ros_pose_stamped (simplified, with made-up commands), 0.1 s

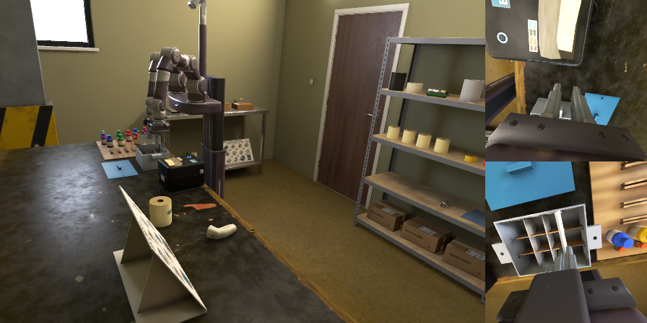R 333 70 1044, 11 0 -99, -2 -100 0, 2. L 358 396 1081, 0 0 -100, 100 -1 0, 22. Base. Camera 833 2115 1622, -48 -81 -33, -87 49 5
right_pose: {position: {x: 0.3331, y: 0.0700, z: 1.0436}, orientation: {x: -0.998, y: 0.008, z: -0.054, w: 0.001}}
right_gripper: {position: 0.0017}
left_pose: {position: {x: 0.3579, y: 0.3963, z: 1.0814}, orientation: {x: -0.712, y: -0.703, z: 0.000, w: 0.001}}
left_gripper: {position: 0.0223}
base: {forward: 0.0000, left: 0.0000, turn_left: 0.000}

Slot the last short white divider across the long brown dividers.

right_pose: {position: {x: 0.3331, y: 0.0701, z: 1.0399}, orientation: {x: -0.998, y: 0.008, z: -0.055, w: 0.001}}
right_gripper: {position: 0.0000}
left_pose: {position: {x: 0.3579, y: 0.3961, z: 1.0814}, orientation: {x: -0.712, y: -0.703, z: 0.000, w: 0.002}}
